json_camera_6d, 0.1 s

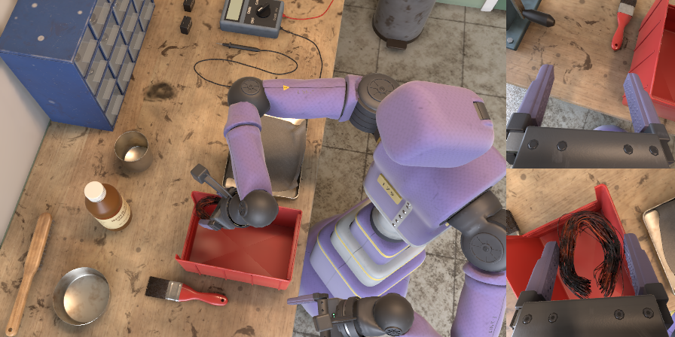R -79 80 1005, -50 7 87, 48 -81 34, 61. L 77 279 896, -84 24 48, -4 -92 39, 68. Camera 1110, -1 -39 -92
{"right": {"position": [-0.079, 0.080, 1.005], "rotation": [-0.725, -0.579, -0.373, 0.476, -0.813, 0.335], "gripper": 0.061}, "left": {"position": [0.077, 0.279, 0.896], "rotation": [-0.536, -0.312, -0.784, -0.035, -0.920, 0.391], "gripper": 0.068}}

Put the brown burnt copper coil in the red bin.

{"right": {"position": [-0.064, 0.117, 1.022], "rotation": [-0.742, -0.566, -0.360, 0.461, -0.820, 0.339], "gripper": 0.059}, "left": {"position": [0.078, 0.279, 0.896], "rotation": [-0.537, -0.313, -0.784, -0.034, -0.920, 0.391], "gripper": 0.068}}
